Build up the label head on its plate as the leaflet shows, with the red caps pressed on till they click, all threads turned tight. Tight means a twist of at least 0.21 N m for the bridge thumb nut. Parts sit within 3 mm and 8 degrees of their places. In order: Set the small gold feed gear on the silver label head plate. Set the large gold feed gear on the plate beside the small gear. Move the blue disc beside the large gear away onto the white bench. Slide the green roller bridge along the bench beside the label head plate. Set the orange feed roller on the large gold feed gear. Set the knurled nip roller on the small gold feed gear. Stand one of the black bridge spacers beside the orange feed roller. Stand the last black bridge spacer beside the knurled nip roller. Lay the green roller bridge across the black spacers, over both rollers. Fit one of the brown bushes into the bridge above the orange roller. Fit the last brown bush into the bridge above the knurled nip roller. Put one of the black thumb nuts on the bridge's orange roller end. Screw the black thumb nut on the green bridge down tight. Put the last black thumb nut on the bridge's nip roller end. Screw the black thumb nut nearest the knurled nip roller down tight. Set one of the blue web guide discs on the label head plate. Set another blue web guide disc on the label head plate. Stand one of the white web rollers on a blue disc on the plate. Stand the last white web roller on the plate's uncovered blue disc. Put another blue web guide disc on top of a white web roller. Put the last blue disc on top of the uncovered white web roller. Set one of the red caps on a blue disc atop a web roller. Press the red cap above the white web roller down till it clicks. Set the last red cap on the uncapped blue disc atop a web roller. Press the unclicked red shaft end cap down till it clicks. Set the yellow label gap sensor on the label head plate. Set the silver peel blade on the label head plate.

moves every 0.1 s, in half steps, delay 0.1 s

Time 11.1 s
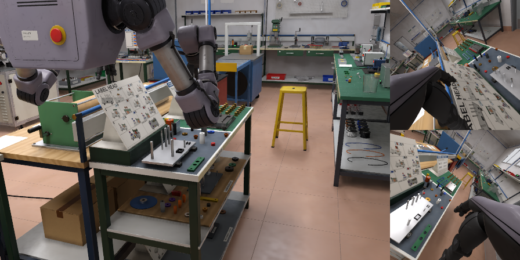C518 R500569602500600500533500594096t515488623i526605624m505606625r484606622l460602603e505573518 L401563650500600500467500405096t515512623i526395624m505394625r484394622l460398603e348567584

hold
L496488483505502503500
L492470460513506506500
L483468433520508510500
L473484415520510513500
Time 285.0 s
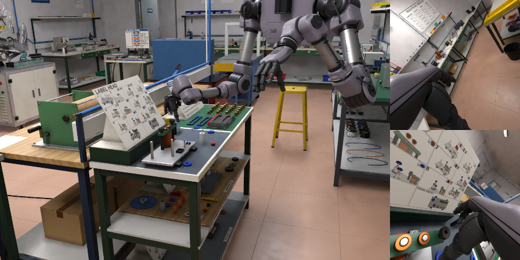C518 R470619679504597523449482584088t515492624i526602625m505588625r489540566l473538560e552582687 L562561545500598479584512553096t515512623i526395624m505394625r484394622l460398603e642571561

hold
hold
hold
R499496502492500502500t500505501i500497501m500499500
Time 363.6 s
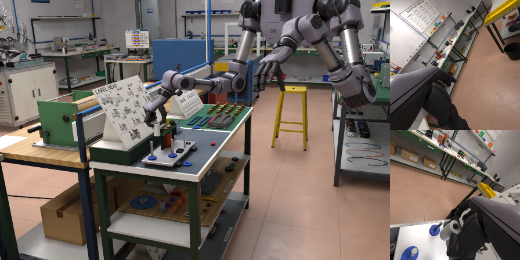C518 R454618629502600497414500448013t515526608i522563610m505545562r488543556l472540551e545580683 L561561545499598479584512553096t515512623i526395624m505394625r484394622l460398603e642571562

R473504483
R486504492
R492502497
hold
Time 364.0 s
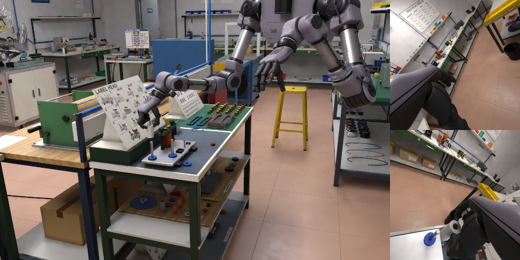C518 R448619626502600497414500448013t515526608i522563610m505545562r488543556l472540551e539577679 L562561545499598479584512553096t515512623i526395624m505394625r484394622l460398603e642571562

R500500500
hold
hold
R506506487
R511514474497500498500
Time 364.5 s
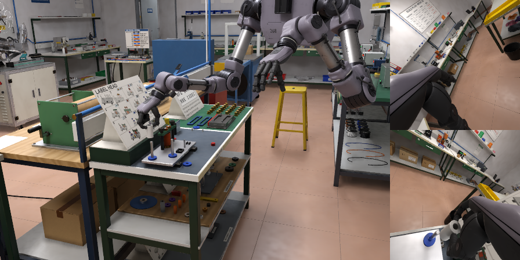C518 R448619626501600497414500449013t515526608i522563610m505545562r488543556l472540551e539577678 L562561545500598479584512553096t515512623i526395624m505394625r484394622l460398603e642571561

R512514477
R504512493
R499510502
R500510500
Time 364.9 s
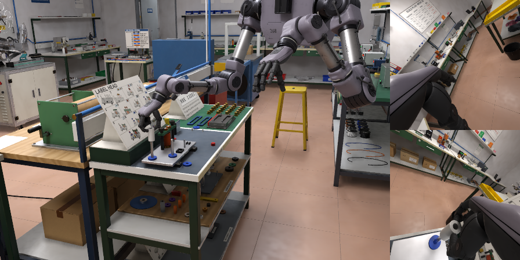C518 R450622622502600496414500449013t515526608i522563610m505545562r488543556l472540551e540577676 L562561545500598479584512553096t515512623i526395624m505394625r484394622l460398603e642571562

R501508498
R500508500
hold
hold
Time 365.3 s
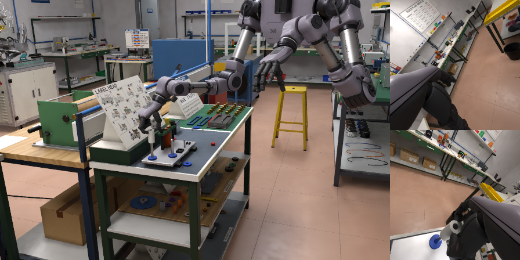C518 R450623622503600495414500449013t515526608i522563610m505545562r488543556l472540551e540577676 L562561545500598479584512553096t515512623i526395624m505394625r484394622l460398603e642571562

hold
R500512500
R500528500
R500546500
R500552500
